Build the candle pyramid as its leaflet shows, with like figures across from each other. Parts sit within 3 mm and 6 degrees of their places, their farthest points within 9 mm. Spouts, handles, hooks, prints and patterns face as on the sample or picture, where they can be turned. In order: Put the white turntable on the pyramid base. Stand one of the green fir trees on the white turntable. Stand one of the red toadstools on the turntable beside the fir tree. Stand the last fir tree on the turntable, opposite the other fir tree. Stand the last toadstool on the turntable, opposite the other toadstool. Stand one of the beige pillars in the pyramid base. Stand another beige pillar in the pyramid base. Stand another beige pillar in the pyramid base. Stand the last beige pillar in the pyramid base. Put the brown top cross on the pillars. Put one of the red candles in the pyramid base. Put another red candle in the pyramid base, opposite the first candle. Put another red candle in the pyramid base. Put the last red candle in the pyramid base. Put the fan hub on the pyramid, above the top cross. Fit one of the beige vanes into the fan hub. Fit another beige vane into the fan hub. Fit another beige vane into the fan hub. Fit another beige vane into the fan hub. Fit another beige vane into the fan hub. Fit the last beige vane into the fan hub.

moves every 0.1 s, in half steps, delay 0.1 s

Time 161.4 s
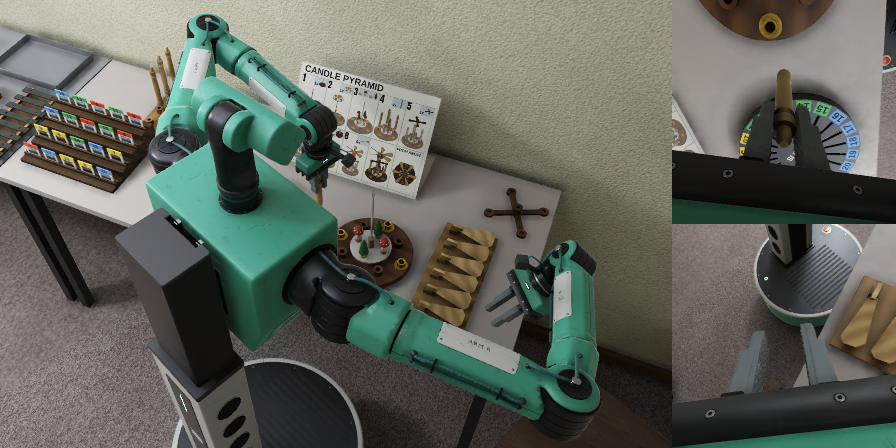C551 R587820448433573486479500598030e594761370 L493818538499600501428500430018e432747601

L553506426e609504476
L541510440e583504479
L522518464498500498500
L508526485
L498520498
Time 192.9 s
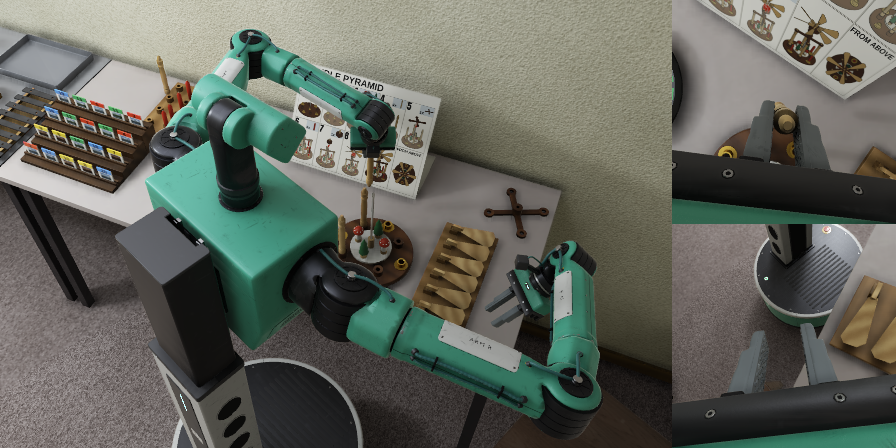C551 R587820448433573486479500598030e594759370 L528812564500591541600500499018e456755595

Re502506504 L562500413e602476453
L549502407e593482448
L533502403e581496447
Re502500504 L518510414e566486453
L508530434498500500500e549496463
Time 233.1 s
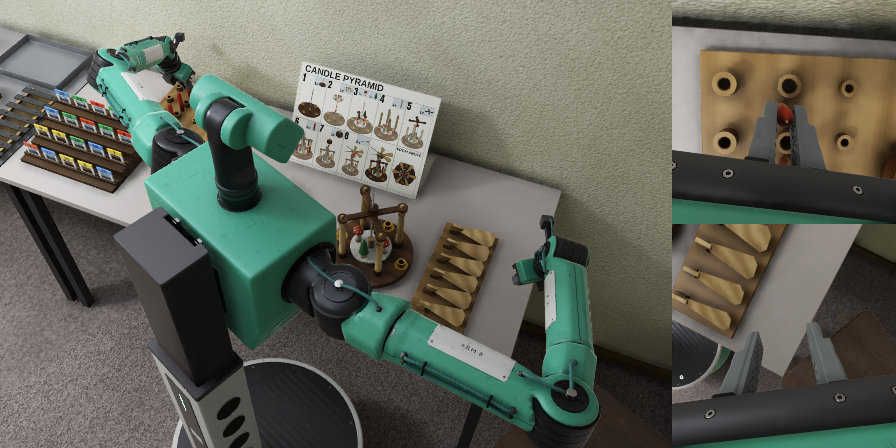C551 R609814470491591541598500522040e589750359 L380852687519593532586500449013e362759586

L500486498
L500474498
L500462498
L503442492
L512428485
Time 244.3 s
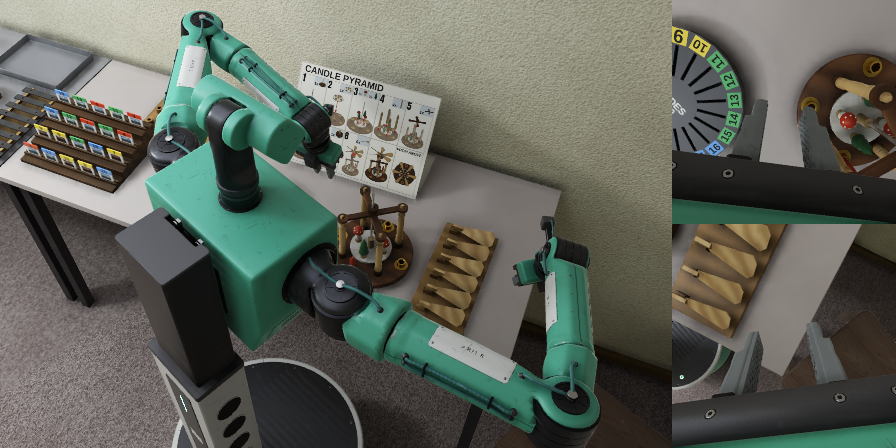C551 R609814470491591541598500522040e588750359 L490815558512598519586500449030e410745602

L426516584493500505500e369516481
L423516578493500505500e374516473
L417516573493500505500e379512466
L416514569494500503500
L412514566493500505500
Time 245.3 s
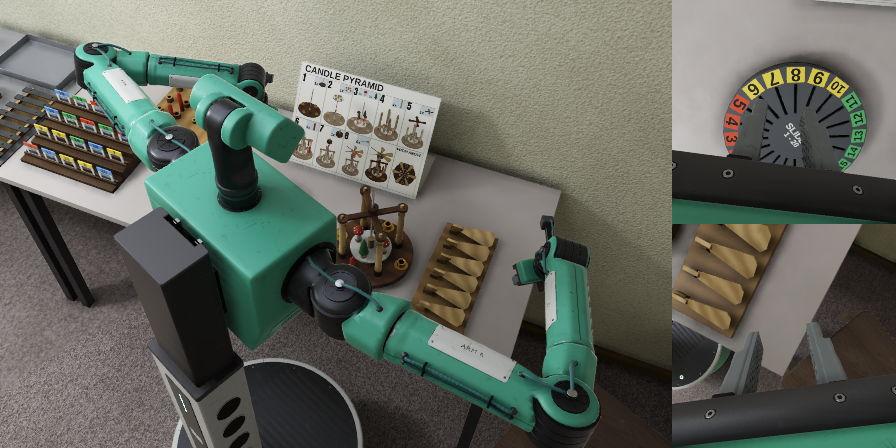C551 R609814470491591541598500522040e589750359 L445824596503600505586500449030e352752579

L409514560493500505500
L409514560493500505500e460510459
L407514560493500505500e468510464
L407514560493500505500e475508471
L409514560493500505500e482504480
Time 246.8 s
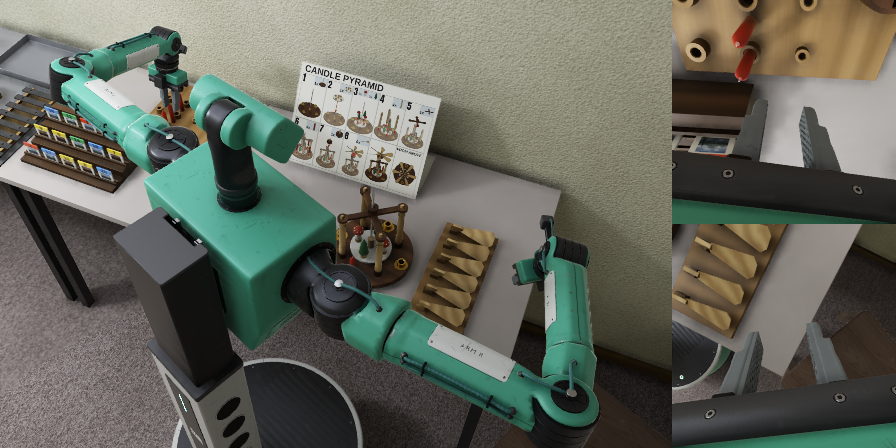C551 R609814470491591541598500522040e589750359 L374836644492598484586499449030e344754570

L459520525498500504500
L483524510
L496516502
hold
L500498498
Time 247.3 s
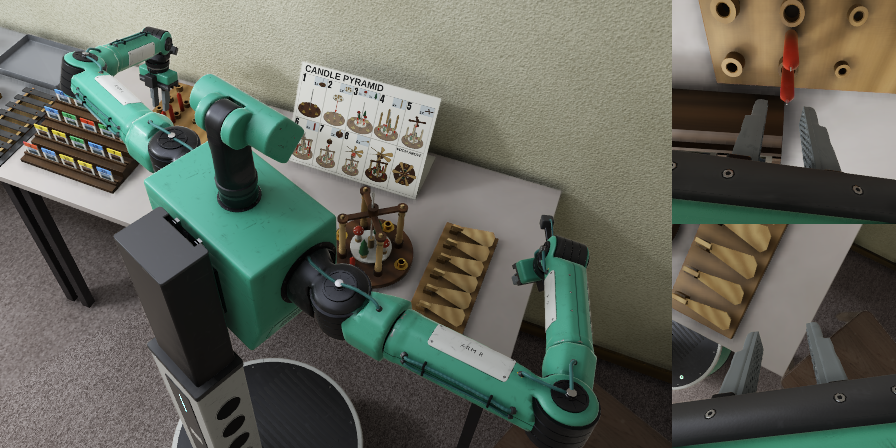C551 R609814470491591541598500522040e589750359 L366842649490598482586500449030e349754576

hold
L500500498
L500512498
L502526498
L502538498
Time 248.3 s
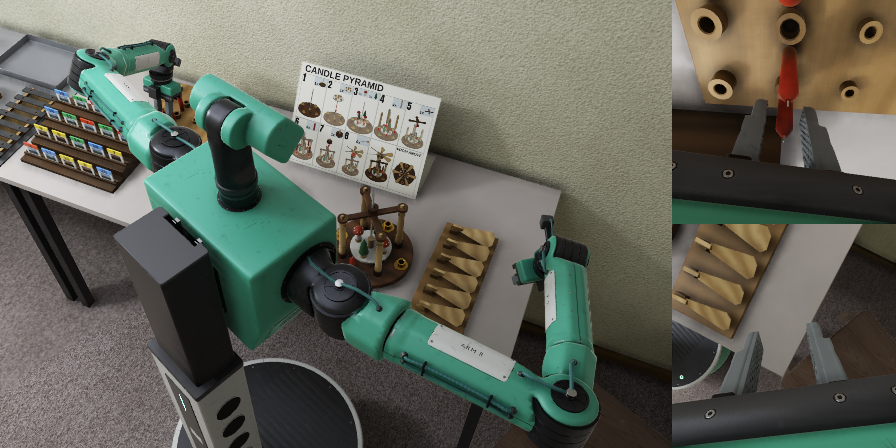C551 R609814470491591541598500522040e589750359 L366852650490598482586500449030e353755579

L500498498
L500498498502500500471
hold
hold
hold
hold
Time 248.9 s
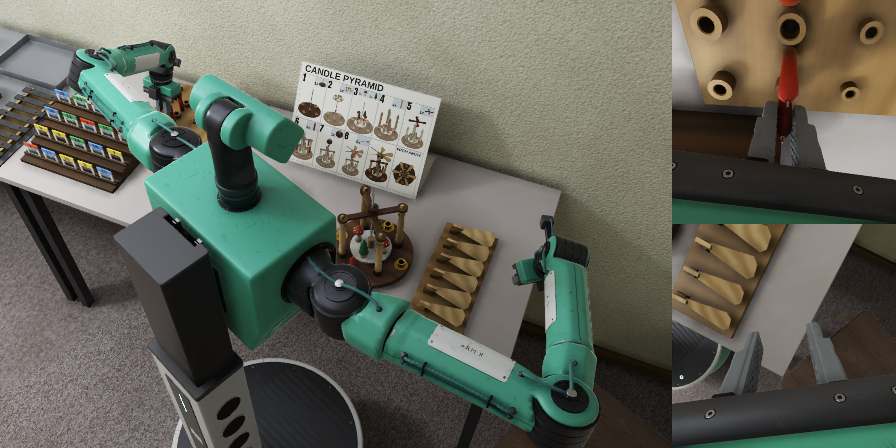C551 R609814470491591541598500522040e589750359 L366853650490598483586500449013e353755579

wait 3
L502496496
hold
hold
L500498498
hold
hold
L500492498
L500486498
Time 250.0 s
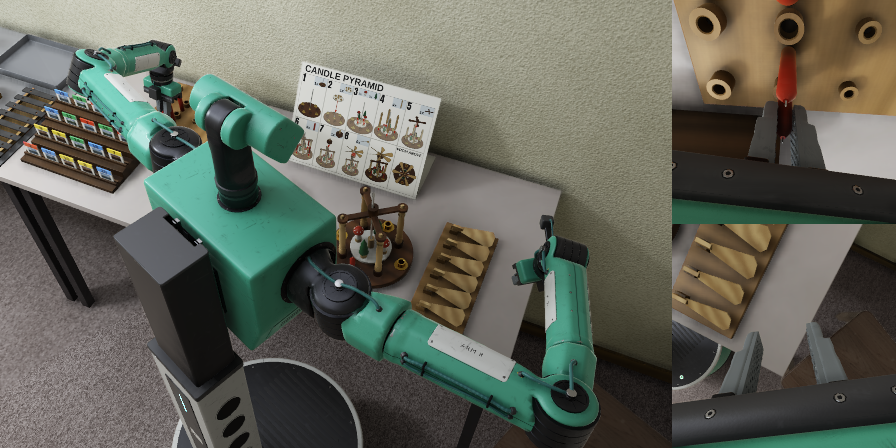C551 R609814470491591541598500522040e589750359 L367852649489598483586500449012e353755579

L500474498
L500464498
L509456495
L521456488498500500500
L549468477
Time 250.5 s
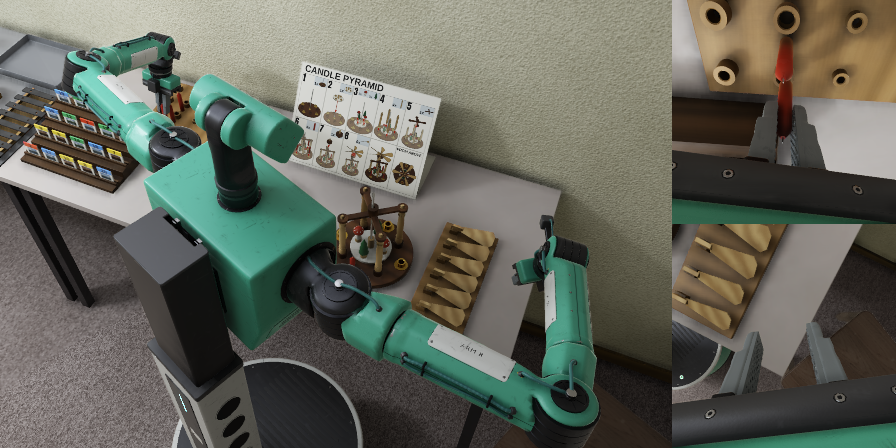C551 R609814470491591541598500522040e589750359 L368844649490598483586500449012e350754577

L574484468
L593494462
L601496459
L604496458
L602496457
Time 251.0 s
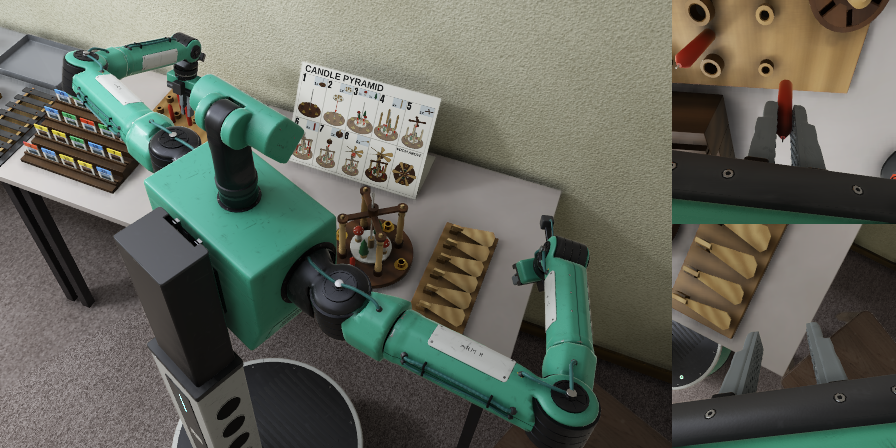C551 R609814470491591541598500522040e589750359 L393841639489598482586500449012e350753577

L602498455
L602498455
L602496455
L600496453
L598496451
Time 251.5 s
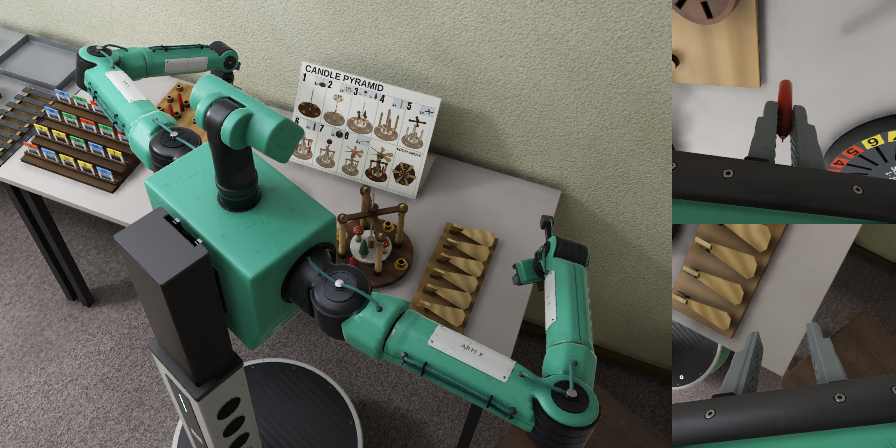C551 R609814470491591541598500522040e589750359 L421841628489598482586500449012e358754583

L599496449
L597496447
L595496445
L593496442
L592496438
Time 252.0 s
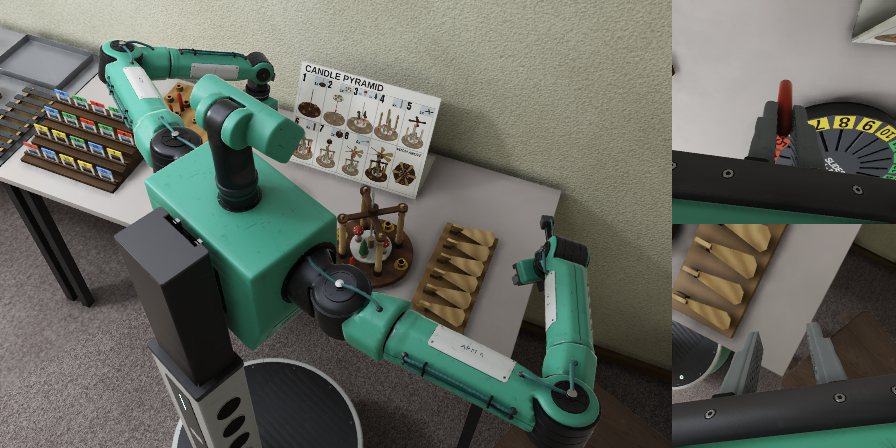C551 R609814470491591541598500522040e589750359 L444840615489598482586500449012e368756589

L592496436
L590496436
L588498434
L586498433e591458533
L586496431e603442532
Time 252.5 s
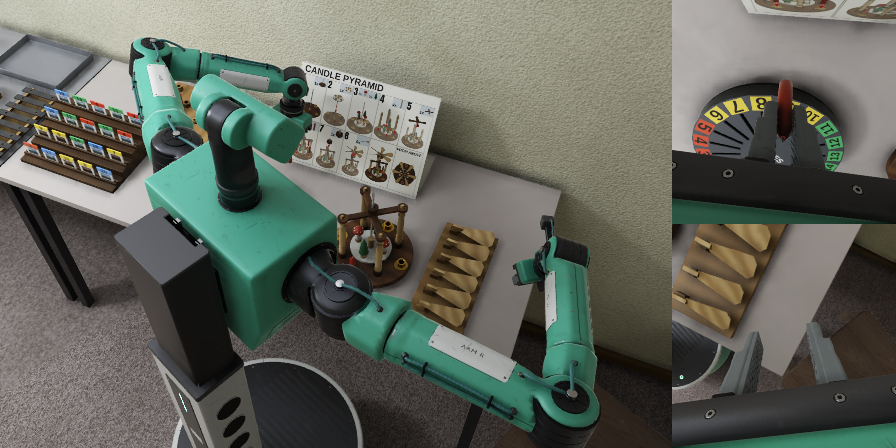C551 R609814470491591541598500522040e589750359 L471840596489598482586500449012e389756599

L588492434e598466523
L587498429e593498515
L584498431e593504511
L584496433e596504507
L586496433e599508499
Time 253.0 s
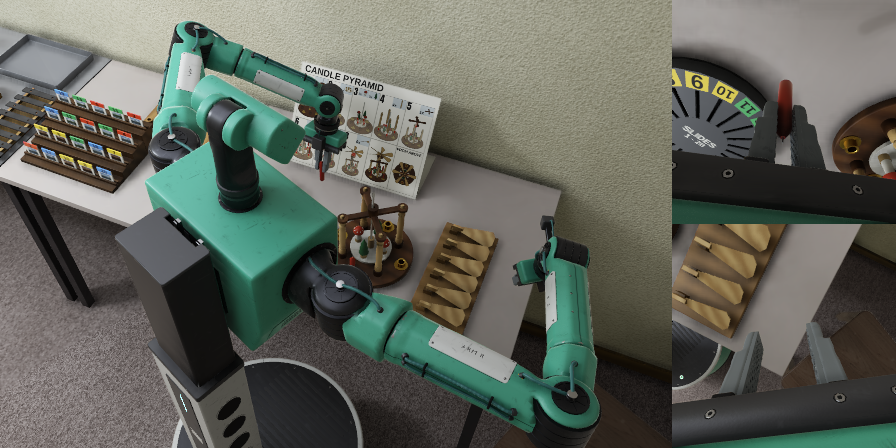C551 R609814470491591541598500522040e588750359 L495839578489598482586500449012e415752603

L586496431e601506496
L586496431e602506490
L584496431e603508484
L584498433e599508479
Re502492504 L586496433
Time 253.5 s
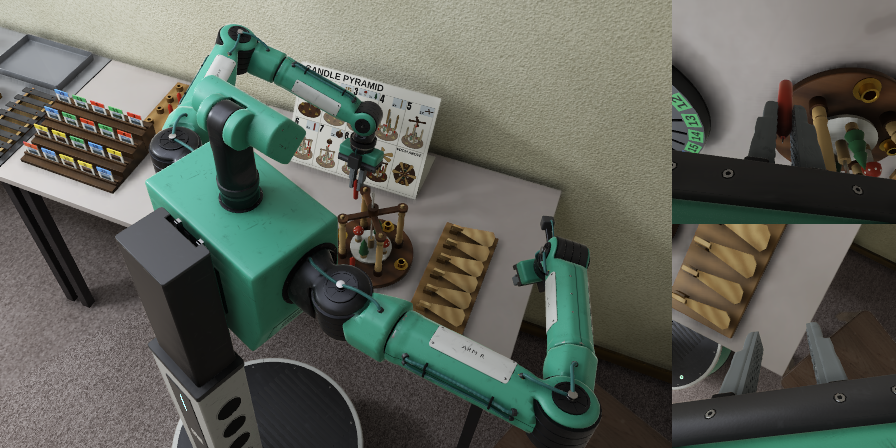C551 R609814470491591541598500522040e588750359 L519839559489598482586501449012e442753599

L584496435
L571500442
L553508456
L531514475
L511524489
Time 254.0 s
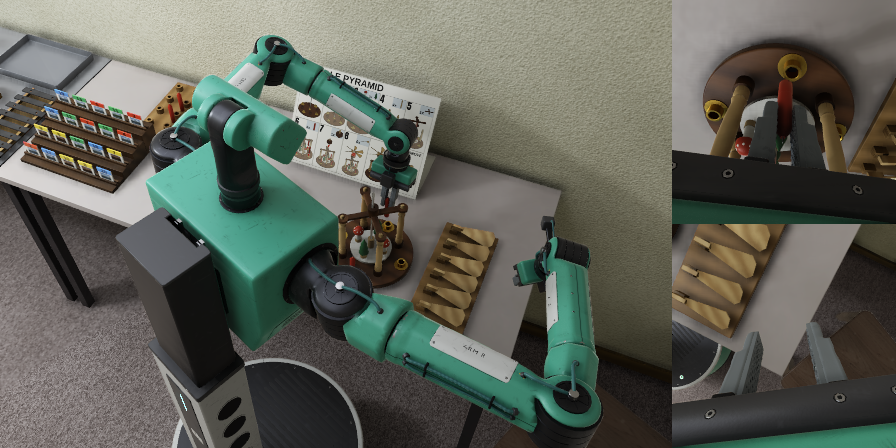C551 R609814470491591541598500522040e588749359 L536840546489598482586501449012e460756593

L500518498
L498506500
hold
hold
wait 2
L496498502
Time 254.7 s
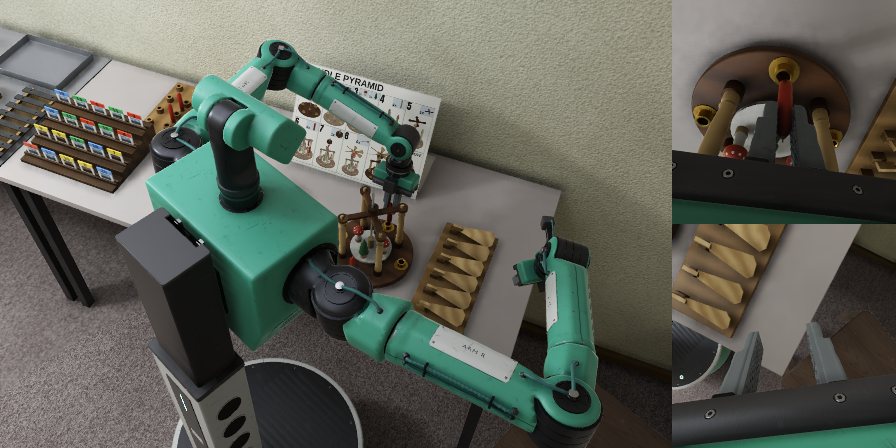C551 R609814470491591541598500522040e588749359 L537843546489598482586500449012e462758591

L494498501
hold
hold
hold
L496506500
L496514500
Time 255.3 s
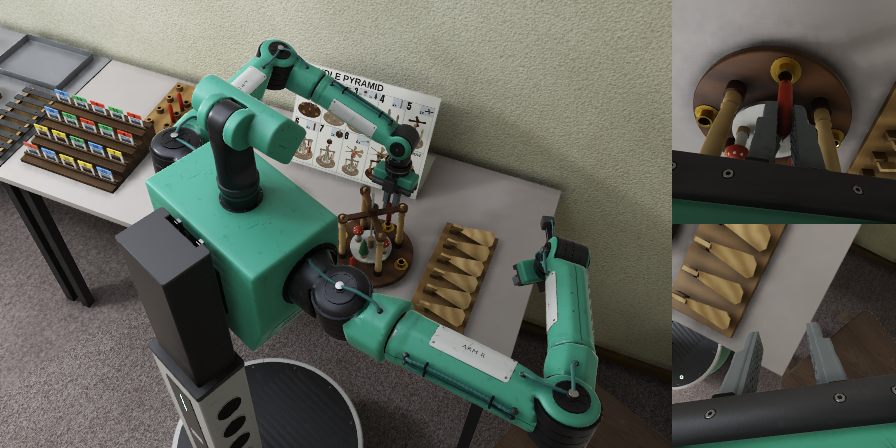C551 R609814470491591541598500522040e588749359 L536843546489598482586500449012e462758592

L496518500
L498518502
L498520500
L498522500
L496524500
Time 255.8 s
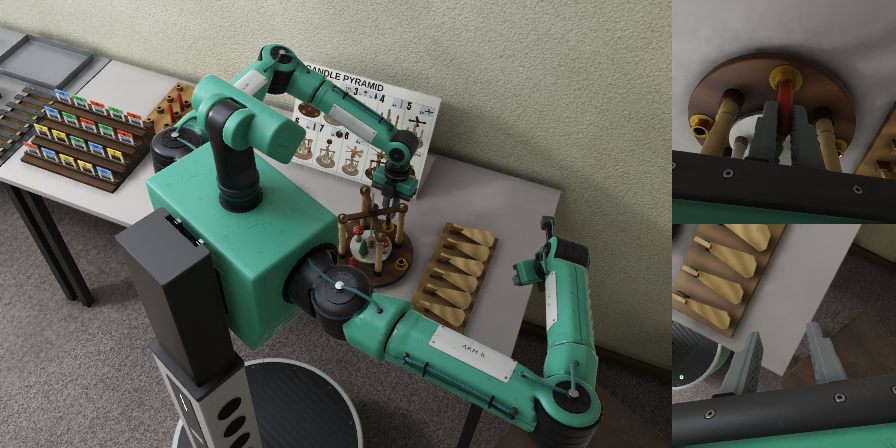C551 R609814470491591541598500522040e588749359 L536849546489598482586500449012e462762591

L496526500
L496514500
L496502500
hold
hold
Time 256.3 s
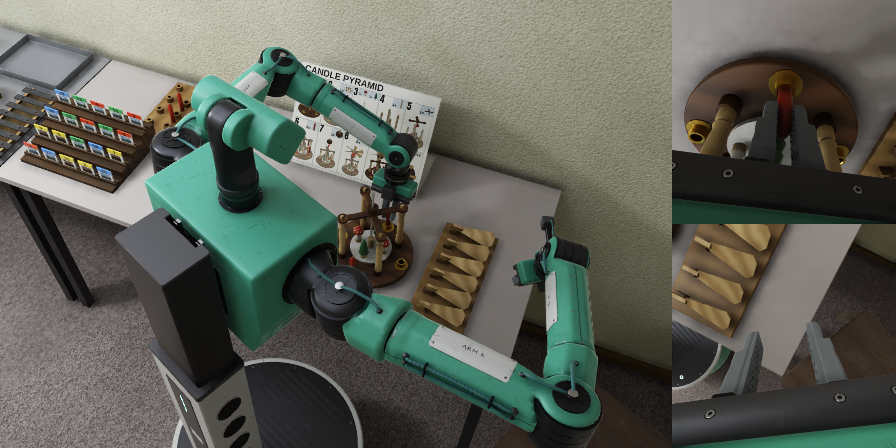C551 R609814470491591541598500522040e589749359 L536850546489598482586500449012e462763591

hold
hold
L498498500
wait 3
L498498500500500500514
hold
hold
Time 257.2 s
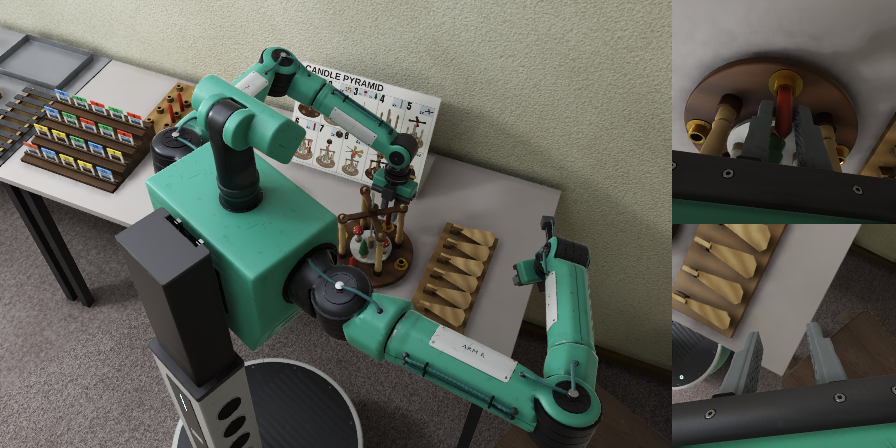C551 R609814470491591541598500522040e588749359 L536850546489598482586500449027e463763591

hold
hold
L496484500
L496464500
L494442503500500498500
L485428508500502498500
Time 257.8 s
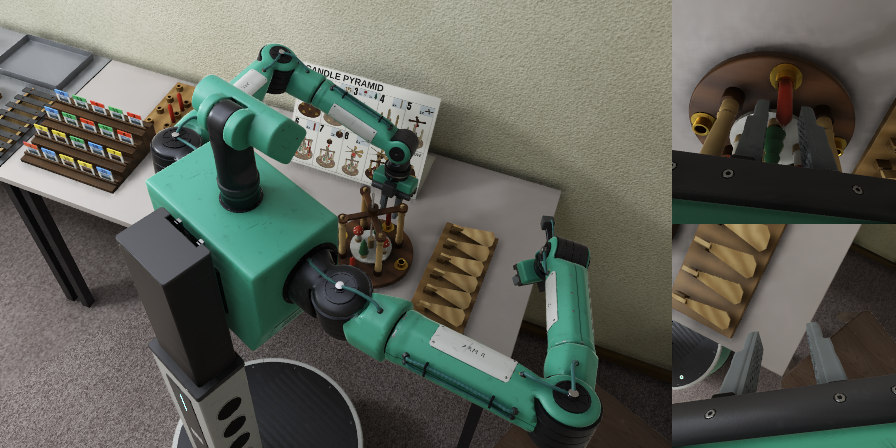C551 R609814470491591541598500522040e588749359 L536844546490598482586500449026e461759592

L467436524502506498500e466458518
L447458540504510498503
L429480554504512498500
L418494563504514496500
L414502567504516496500e411492524
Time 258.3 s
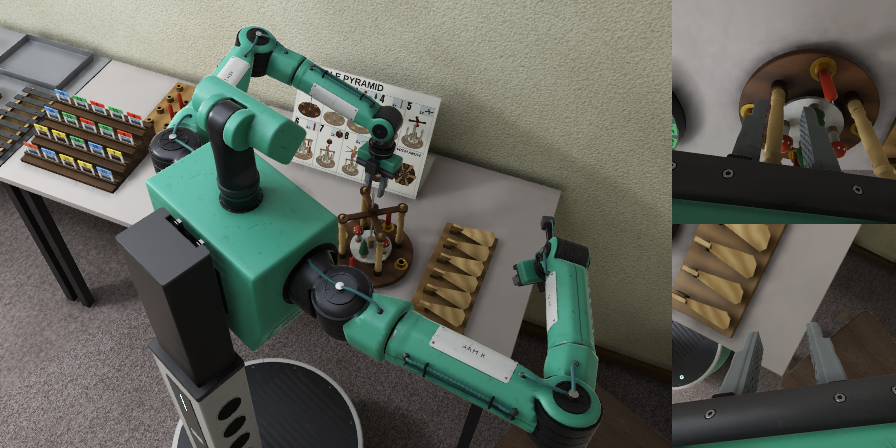C551 R609814470491591541598500522040e588749359 L521834557491599487581500441029e444752599

L412502566504516496500e413488518
L414500567504516496500
L414502567504516496500
L412502566504516496500
L414500567504516496500e405496499
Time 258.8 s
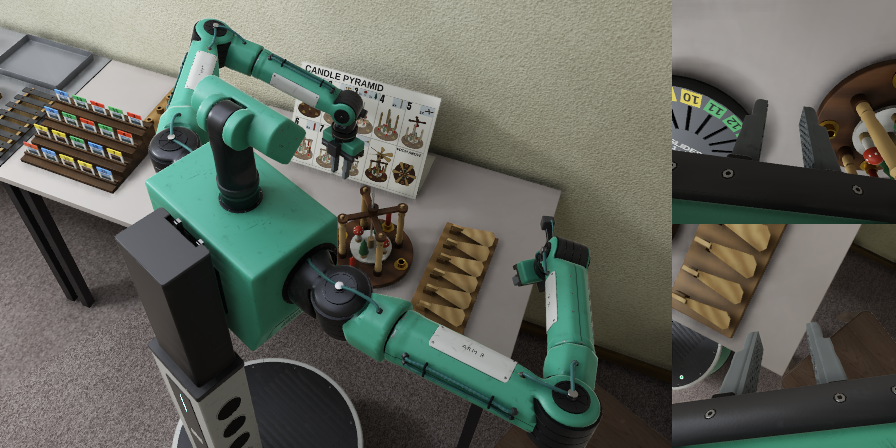C551 R609814470491591541598500522040e588749359 L498835576493599492571499430029e417750603

L414500567504516496500e408494493
L414502567504516496500e405496489
L414502565504516496500e401500485
L414500567505514494500e404502479
Re502502502 L414502567505514494500e410504474
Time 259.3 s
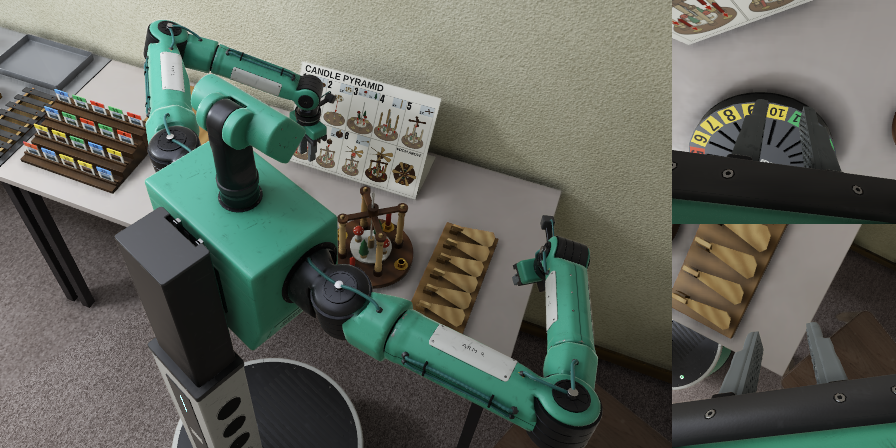C551 R609814470491591541598500522040e589749359 L478835592496600496561499421029e395749600

L414502565504516496500e413504470
L416500565504516496500e419508468
L416500565505516494500e422506463
L414502565505516494500e428504463
L414502565505516494500
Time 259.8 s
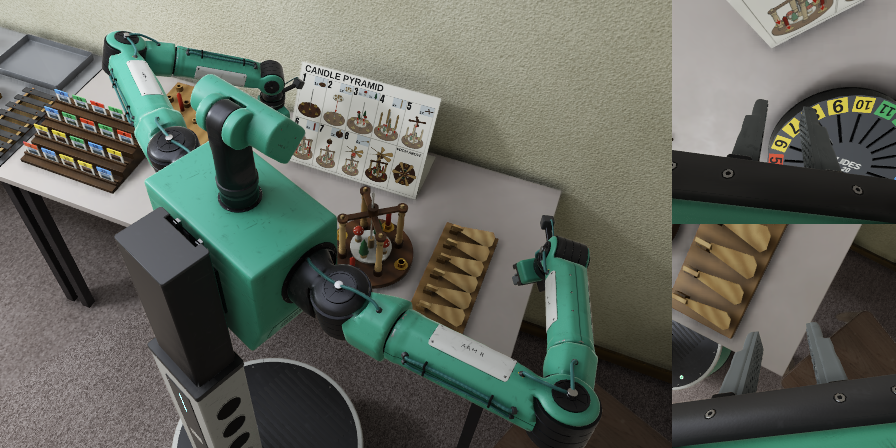C551 R609814470491591541598500522040e589749359 L455836610501600500549499413029e371751591

L416498565503516494500
L414500565502516496500
L416500565502516496500
L416500565505516494500
L416500563503514494500
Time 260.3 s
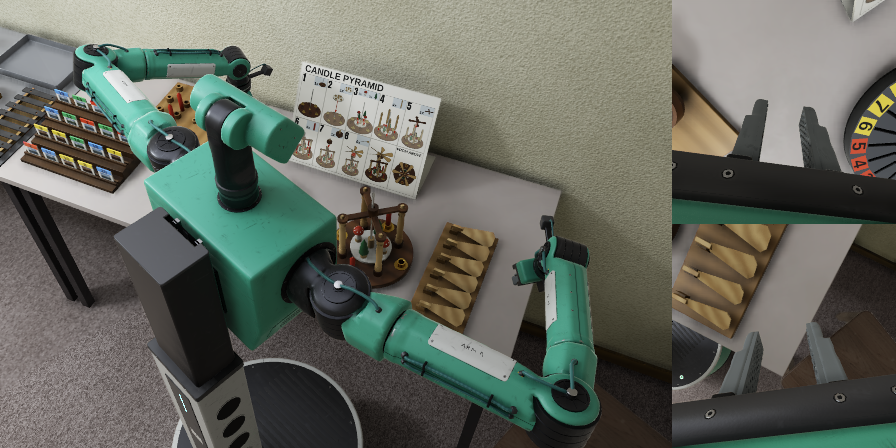C551 R609814470491591541598500522040e589749359 L433836628506600501535499406029e355753581

L414500563503514494500
L416500563503516494500
L416500563503516494500
L416500565503516494500
L416500563503516494500
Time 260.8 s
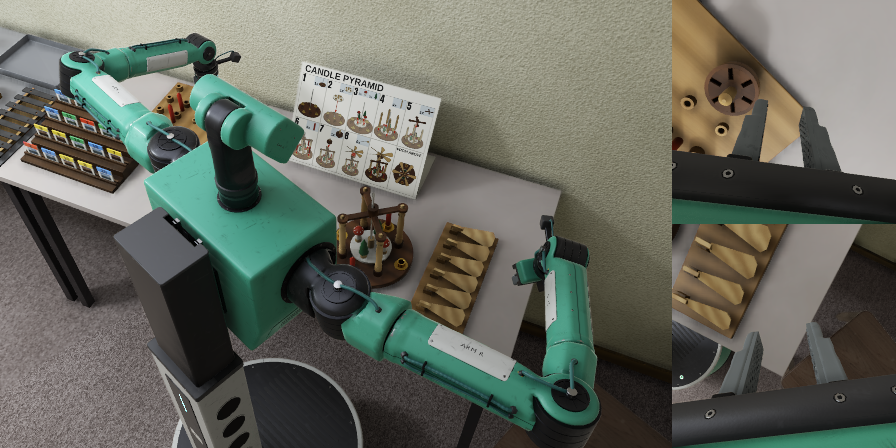C551 R609814470491591541598500522040e589749359 L410837645512599502521499402029e348753575

L416500563503516494500
L416500563503516494500
L416500563503516494500
L416498561501516494500
L427500554500514496500
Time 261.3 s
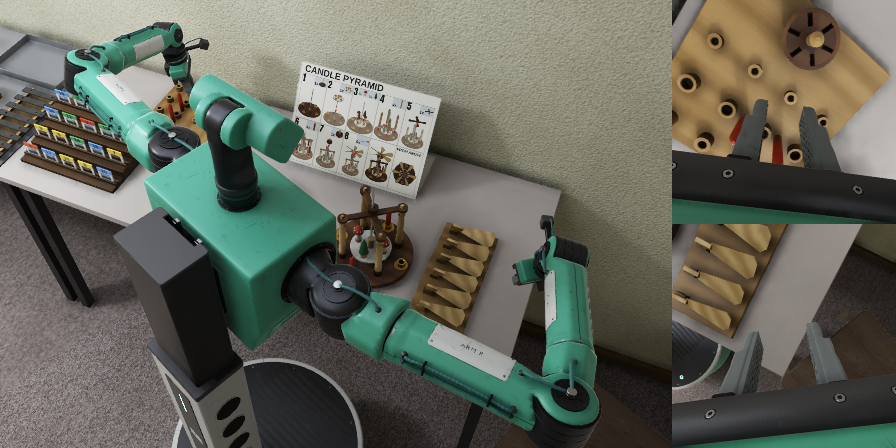C551 R609814470491591541598500522040e589749359 L385837665519598500505499400029e352754579

L440502545502512496500
L461512528502508498500
L481520512
L494516501
hold
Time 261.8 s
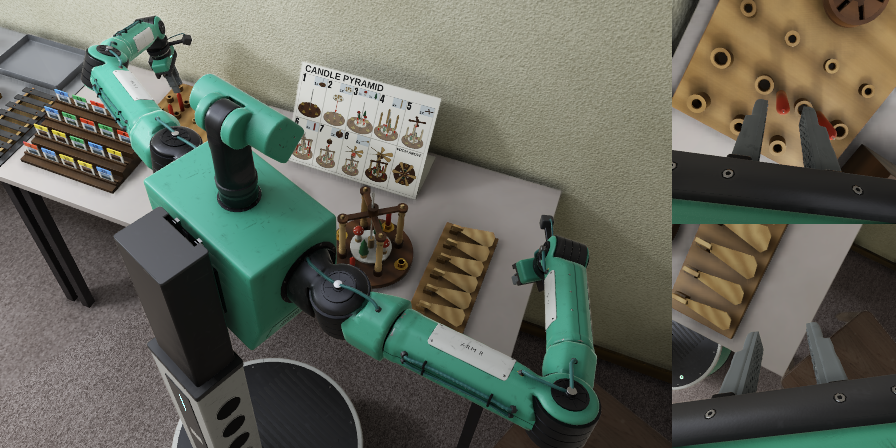C551 R609814470491591541598500522040e589749359 L376841672521598499499500400029e360756584

Le509492507
L500498498
hold
hold
L500508496
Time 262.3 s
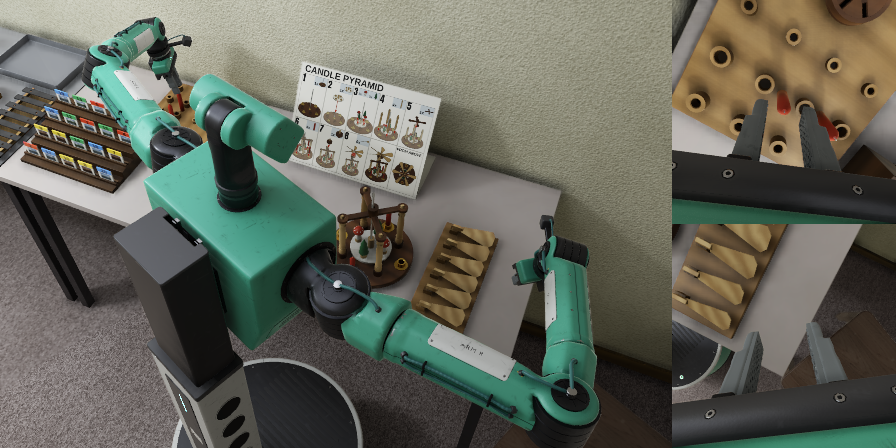C551 R609814470491591541598500522040e589749359 L376842672521598500499500400029e360756584

L498524496
L498538496
L500544498
L500536498
L500522498
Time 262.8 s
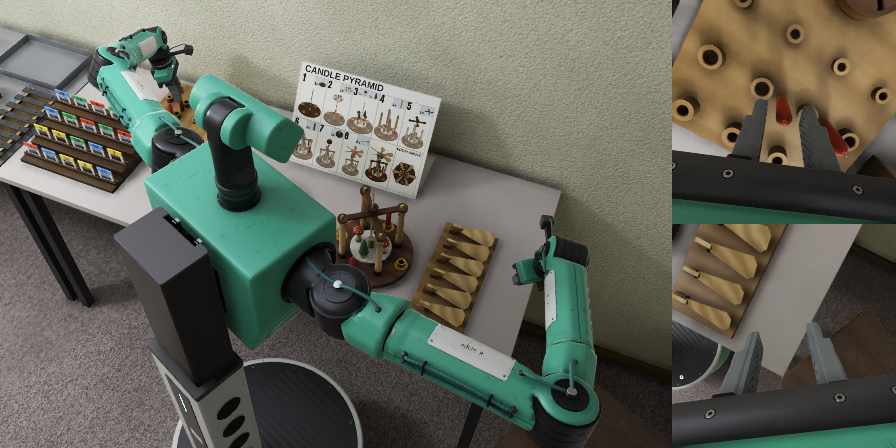C551 R609814470491591541598500522040e589749359 L376850672521598499499500400029e363758586

L498508498
hold
hold
L500496498500502500471
hold
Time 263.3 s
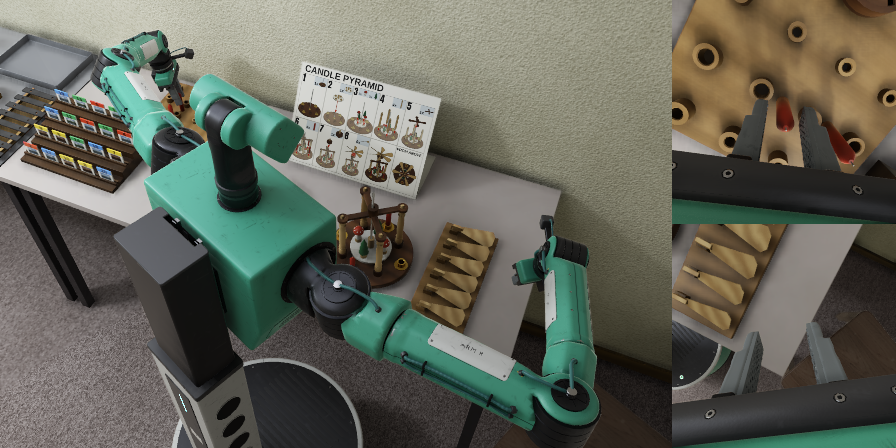C551 R609814470491591541598500522040e589749359 L376853672521598500499500400029e364760587

hold
hold
hold
L500494496
L500488496
L500476498
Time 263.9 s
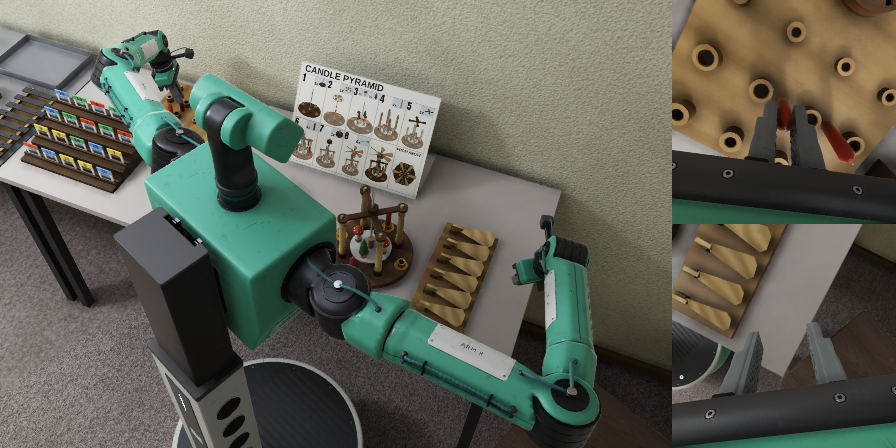C551 R609814470491591541598500522040e589749359 L376852672521598499498500400013e364759587

L500464498
L503448494
L507434489
L523438472500502500500
L542454454500504500500
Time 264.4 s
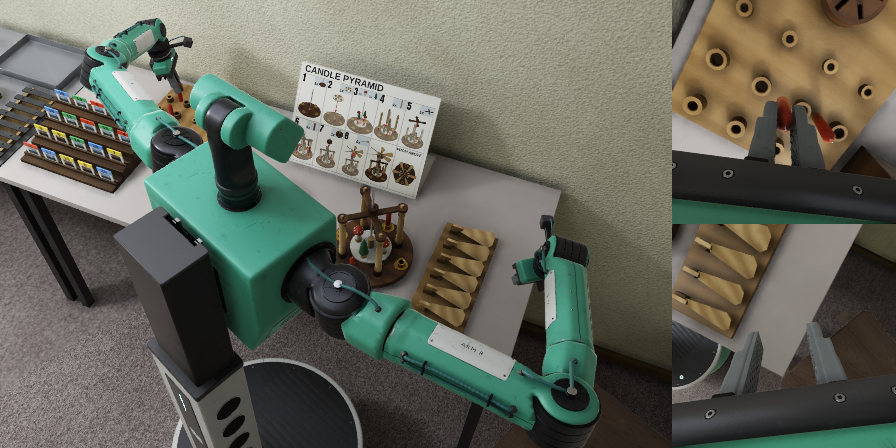C551 R609814470491591541598500522040e589749359 L378839669520598499498500400013e356755582

L559474438500508498500
L571490426500508498500
L576500420498508500500
L576500418498510500500
L578500418498510498500
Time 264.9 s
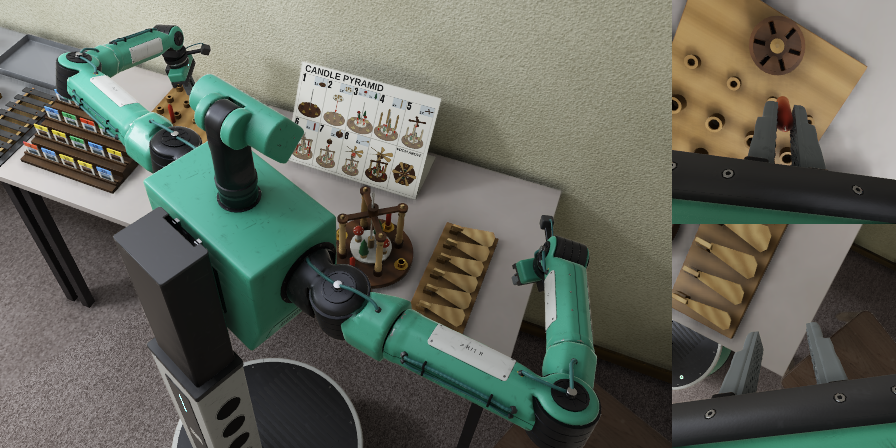C551 R609814470491591541598500522040e589749359 L395836653520598498491500400013e347753574

L578500418500510498500e486502484
L576500418500508500500e491504489
L578500418498508500500e498502496
L578500420498510498500e504500502
L576500420498510498500e507500505
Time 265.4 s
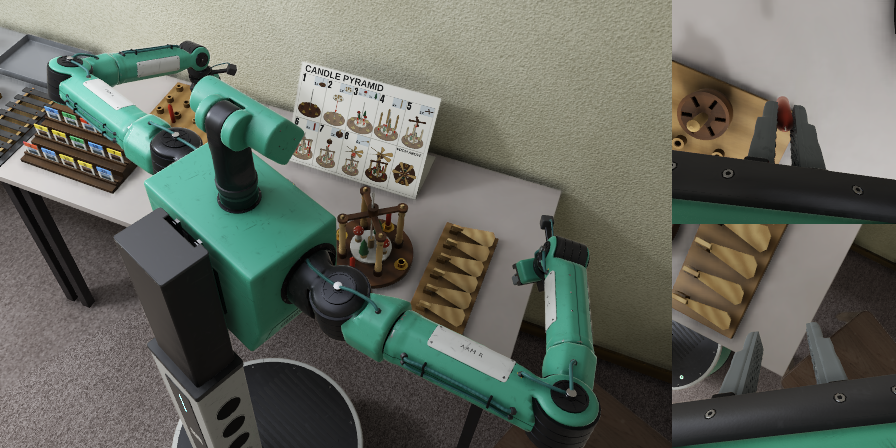C551 R609814470491591541598500522040e589750359 L418836629520598496482500402013e343752570

L576500418500510500500e511502509
L576500418500508500500
L576500420500508500500
L576500420498510500500
L576500420498510500500
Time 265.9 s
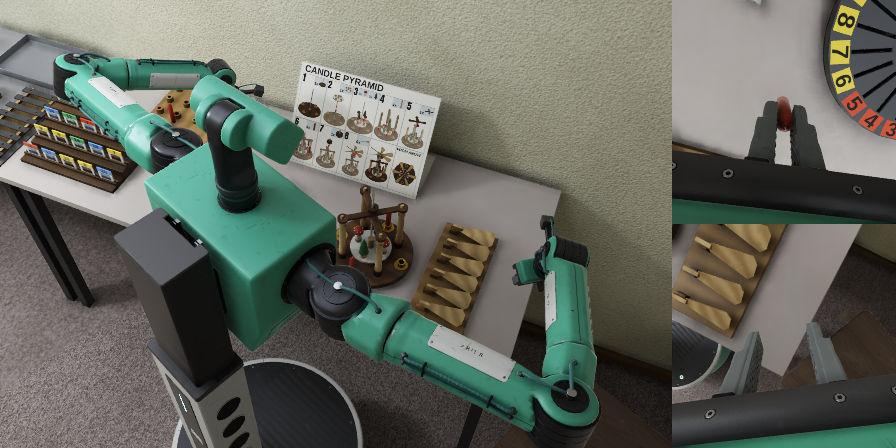C551 R609814470491591541598500522040e589749359 L438837607520598495474500403013e347753574

L576500420500510498500
L576500418500510498500e544504539
L576500418500508500500e555502547
L578500420500508500500e568504552
L578502420498510500500
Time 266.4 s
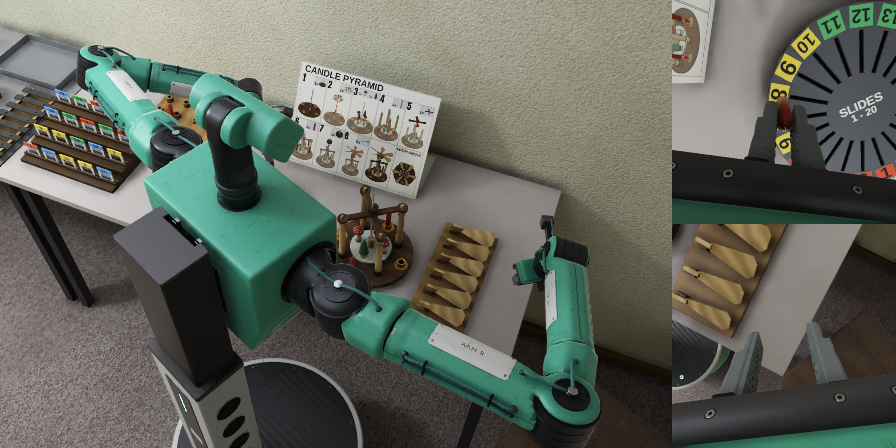C551 R609814470491591541598500522040e589748359 L457837588519598494467500406013e356754582

L576500420498510498500
L574500418500508498500
L574500420500508500500
L576498420500510500500e610510543
L576500420500510500500e616510538
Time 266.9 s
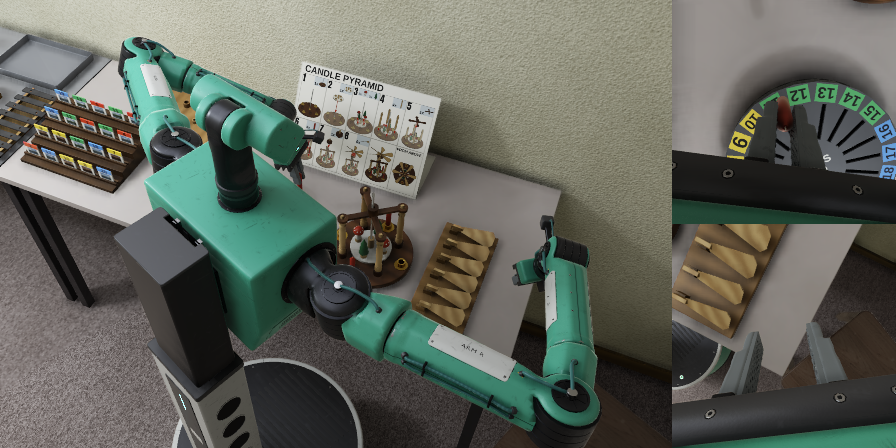C551 R609814470491591541598500522040e589749359 L480838565518598492458500409013e385758597

L576500420498510500500e619512530
L576500420498508498500
L574500420500508498500
L563502429500508500500
L551506443500506500500
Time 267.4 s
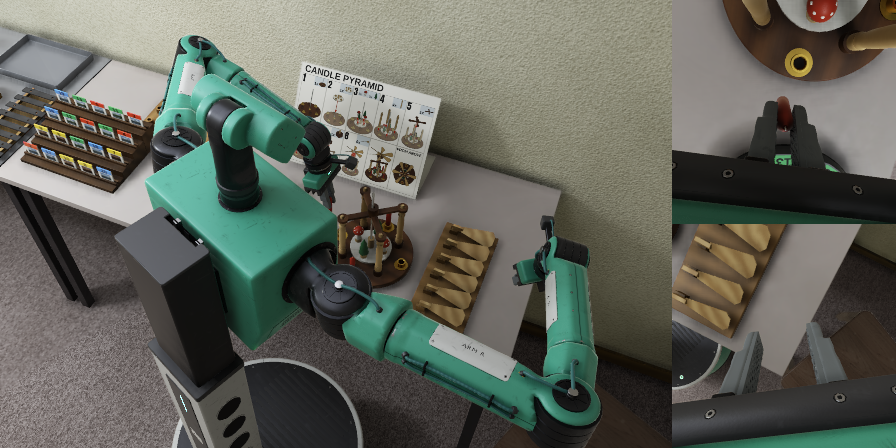C551 R609814470491591541598500522040e589749359 L500839544518598490451500413013e417763602

L532516465500504498500
L514526483
L500520496
hold
hold
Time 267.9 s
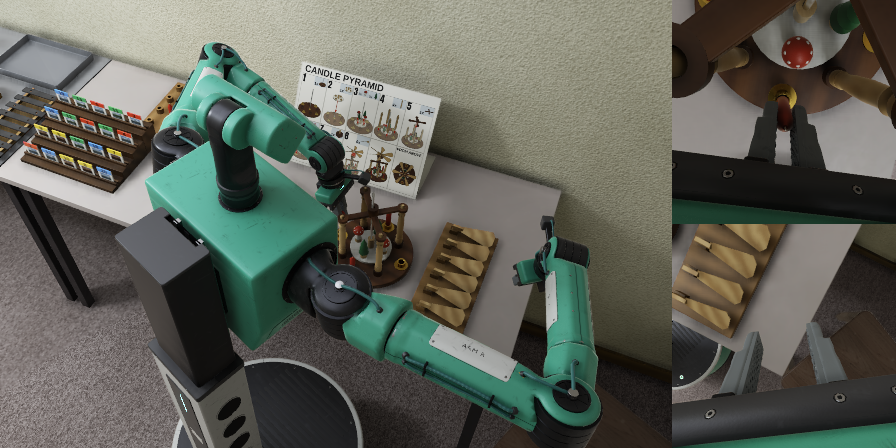C551 R609814470491591541598500522040e589749359 L505843539518598490449500414013e424766601

hold
L496506500
L496514500e504500500
L496516498e506504499
L496514498
L496514500
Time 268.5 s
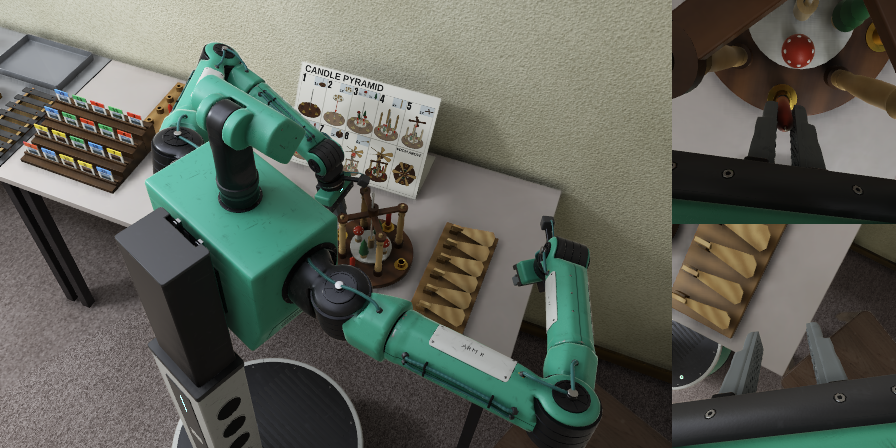C551 R609814470491591541598500522040e589749359 L504846539518598490449500414013e425768601

L498516502
L498518500
L498522500
L498524500
L498524500
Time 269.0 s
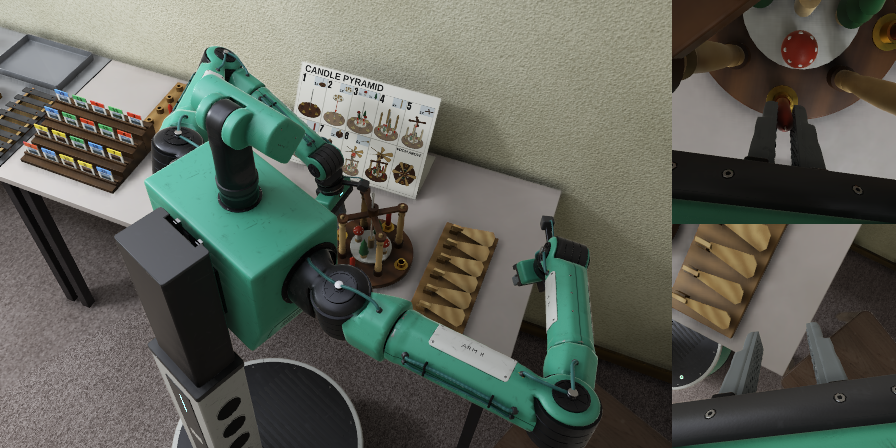C551 R609814470491591541598500522040e589749359 L504850539518598490449500414013e425770600

L498512498
L498504500
L498504500500500500500
hold
hold
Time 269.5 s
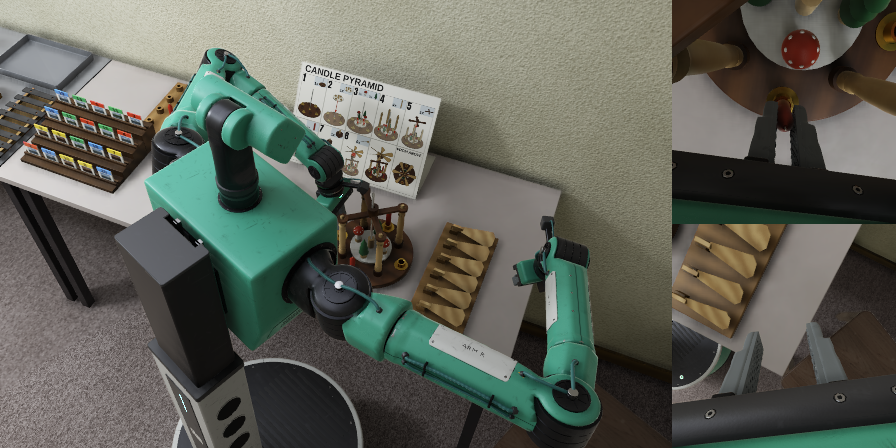C551 R609814470491591541598500522040e589749359 L504851539518598490449500414013e425770600

hold
L498498500
hold
hold
hold
L498498500500500500514
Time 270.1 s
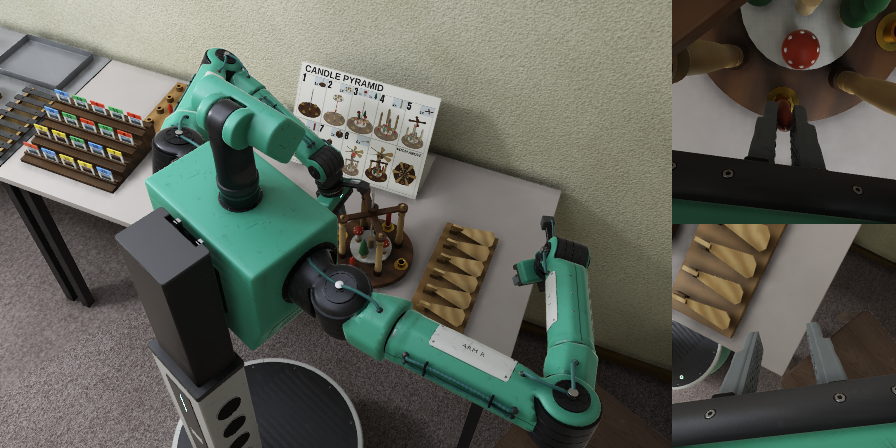C551 R609814470491591541598500522040e589749359 L504851539518598490449500414013e425770600

hold
hold
hold
hold
L498484500
L498464500
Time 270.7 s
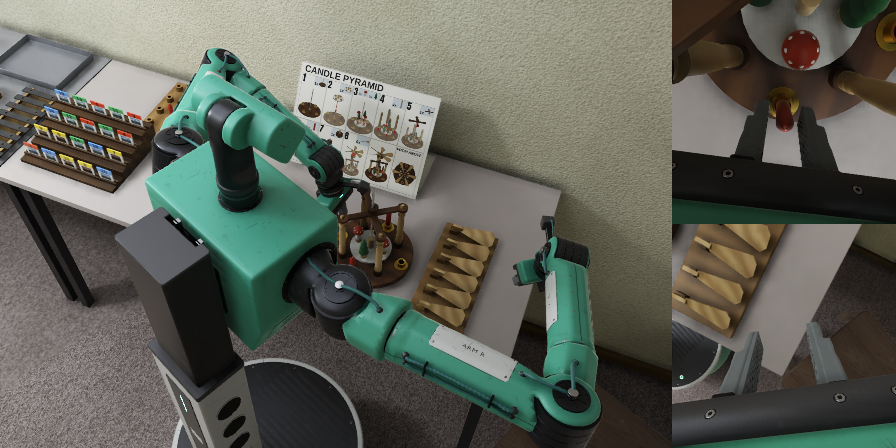C551 R609814470491591541598500522040e589749359 L504850539518598490449500414027e425770600

L491452505
L482454514500500502503
L460466532502498504500
L440484551503496506500
L422496567505496509500e409474500
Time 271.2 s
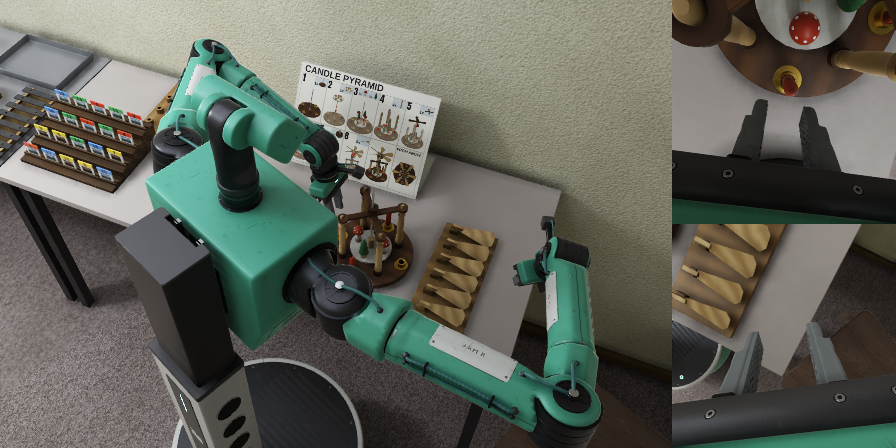C551 R609814470491591541598500522040e589749359 L497840545516598491450500413030e414763602

L415498573505496509500e402476493
L413498574505496509500e401474487
L415498575505494511500e406482481
L415498575505494511500e404482477
L413498574505496511500
